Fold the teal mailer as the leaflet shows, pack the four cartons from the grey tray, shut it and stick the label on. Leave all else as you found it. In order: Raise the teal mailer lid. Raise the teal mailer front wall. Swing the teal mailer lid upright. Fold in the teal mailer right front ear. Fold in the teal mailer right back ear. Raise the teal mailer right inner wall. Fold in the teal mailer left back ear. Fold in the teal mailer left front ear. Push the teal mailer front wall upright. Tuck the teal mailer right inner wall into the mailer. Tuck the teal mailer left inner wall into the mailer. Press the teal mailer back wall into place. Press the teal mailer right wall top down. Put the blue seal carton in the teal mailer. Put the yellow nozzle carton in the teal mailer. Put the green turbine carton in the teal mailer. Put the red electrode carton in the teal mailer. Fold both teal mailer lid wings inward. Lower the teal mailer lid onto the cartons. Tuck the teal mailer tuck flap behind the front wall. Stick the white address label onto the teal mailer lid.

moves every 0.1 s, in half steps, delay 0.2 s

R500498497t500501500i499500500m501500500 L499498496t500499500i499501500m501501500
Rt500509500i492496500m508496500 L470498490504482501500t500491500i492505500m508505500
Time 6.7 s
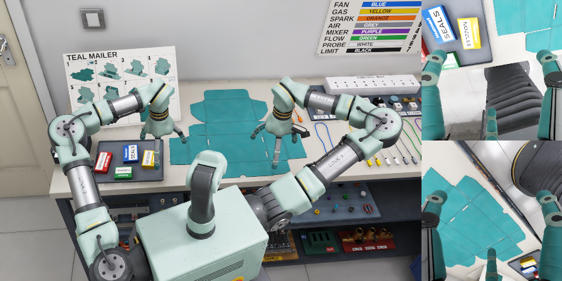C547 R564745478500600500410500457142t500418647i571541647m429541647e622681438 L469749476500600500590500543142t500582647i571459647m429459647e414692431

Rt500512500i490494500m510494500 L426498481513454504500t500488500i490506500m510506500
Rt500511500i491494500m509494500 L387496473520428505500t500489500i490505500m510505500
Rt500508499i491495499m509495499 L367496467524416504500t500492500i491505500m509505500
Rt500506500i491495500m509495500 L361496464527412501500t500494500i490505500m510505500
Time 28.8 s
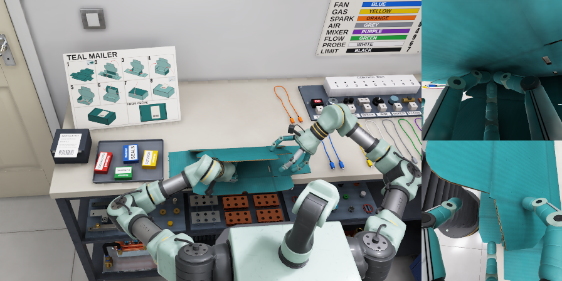C547 R575762475438576479524544587105t500440647i553530646m448530647e660739443 L532782482542569559410536523009t500512645i510495646m488493646e446763419

Ri495498500 Li518496506
R493488513489506506500t500509500i498500501m507496500
R485466538470520519500t500512500i499500501m510494500e470518516 Li519495506
R477450567454532530500m510494500e456526522
R473448588442540539500m510494500e446528526 Li519494506
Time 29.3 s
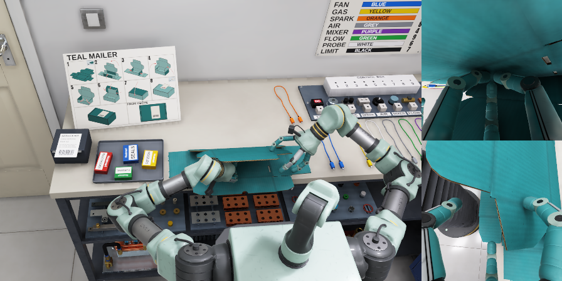C547 R575762475438576479524544586103t500442647i553530646m449529647e660739443 L532782482542568559410536523009t500512645i510495646m488493646e446763419

R473462596438542543500t500503500i500501500m510494500 Li520494506
R475478599437540544500t500503500i500501500m510494500
R481492599434540544500t500509500m511494500 L500530497494500503500i521493506
R488504595433540543500t500512500i500501500m509495500
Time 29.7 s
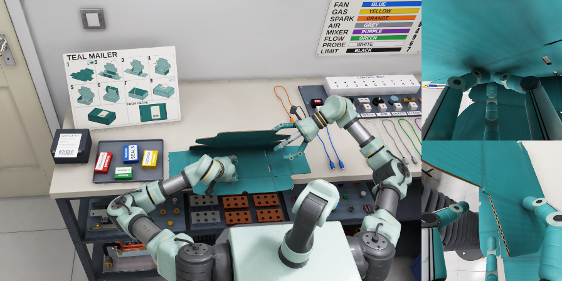C547 R570754487420555474528572564087t500452647i554530647m462522647e653743447 L532782482543569559410536523009t500512645i510495646m488493646e446763419

R495510591432544537500t500512500m505497500
R499514586435552526500t500502499i496498500m504498499 Li522492507
R505512583437556519500t500513495i477487498m519489492 Lt500522508
R512508582438558515500t500525489i460477491m533481481
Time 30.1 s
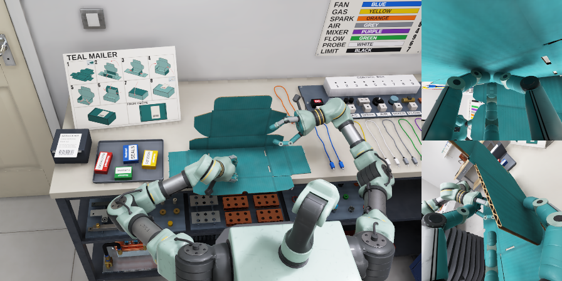C547 R568752504405523479518595526071t500464647i554531647m472516647e643750449 L532782482542569559409535524009t500512645i510495645m488493646e446762419

R535504570448548513500t500534484i452472482m538478472 Li523492507
R567500552466532509500t500523489i466480485m525486481 L503530497
R596496530482518504500t500482509i508504506m473515515 Lt500522507i523492506
R615492515492510500500i511509509m466518517 Li523493506
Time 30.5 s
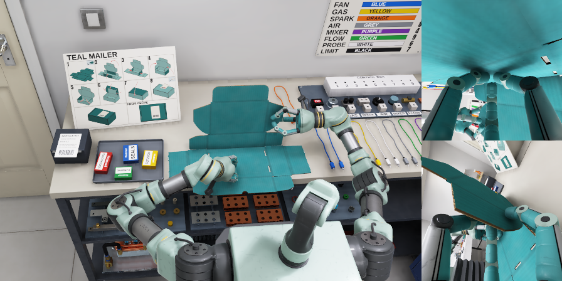C547 R569754518401511503510599487008t500488637i520512641m501500632e642756448 L532782482542569559409535524009t500511646i511494646m488493646e446762419

R607490485496506499500i514511509m463520515
R580492447t500494501i505504503m486508504
R550494412489504494500i500500499m500500499 Li523494506
R529500391469506486500i498498498 Lt500522506
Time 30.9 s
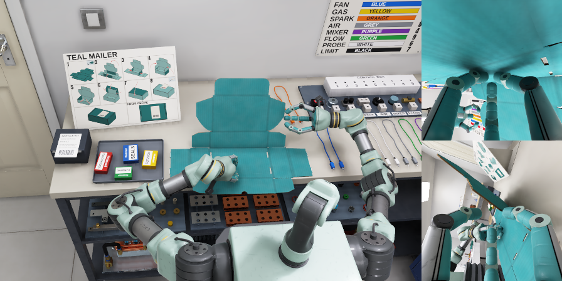C547 R586753521401510511507597477044t500471646i527516648m473515648e649754445 L532782483542569559410535524011t500512646i512492647m488493646e447762419

R509504391450512476500t500499500 L497506500489504500500i523495506
R495510405435518469500t500499501 L494464511479512496500
R484514420428524465500 L492442523463508489500
R480514429425530465500e544458476 L493448533448494482500t500513503i516498503
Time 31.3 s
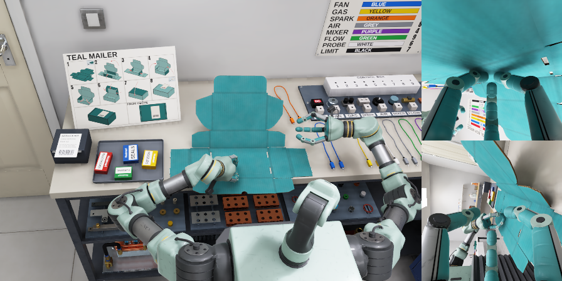C547 R593753506402518513512592464045t500471646i526515647m473516647e666757432 L532782483543569558410536524012t500513646i512492647m488493646e447762420

R478514431428534465500 L499464535436476477500t500493498i494502498e539452552
R480514432429540467500 L502484535428464479500t500484496i483505495
R480514432430546465500 L502494535426456484500t500484496i481505495
R480516435433550465500 L503498537425454488500t500490497i487503496
